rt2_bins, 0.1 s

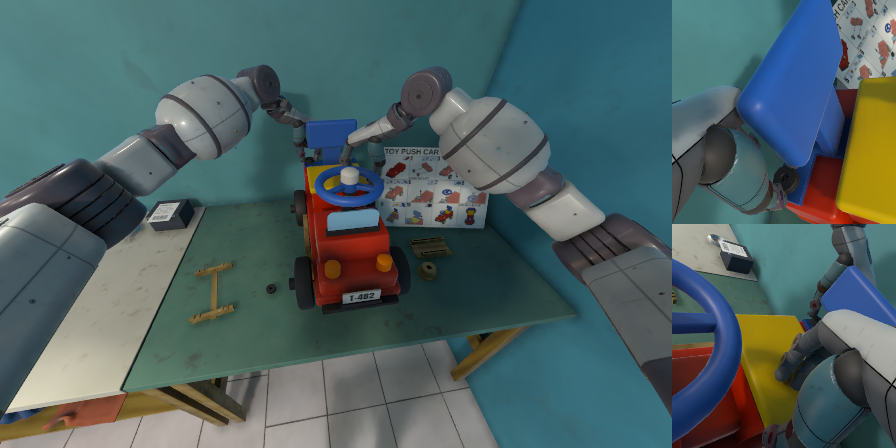R 763 -167 1099, 2 2 -100, 70 71 3, 51, tips 21 22 153, 34 94 155, 9 94 155. L 941 -28 1086, -5 -5 -100, -65 76 -1, 2, tips 6 -43 153, 38 -75 155, 9 -56 88. Base. Head -9 41. Camera 211 -12 1415, 74 -11 -66, -15 -99 0

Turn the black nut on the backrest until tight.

0 128 128 128 128 128 128 144 128 128 128 128 128 128 128 128 128 128 128 128 128 128 128 255 124 134 129 131 122 130 128 128 128 128 128 128 128 128
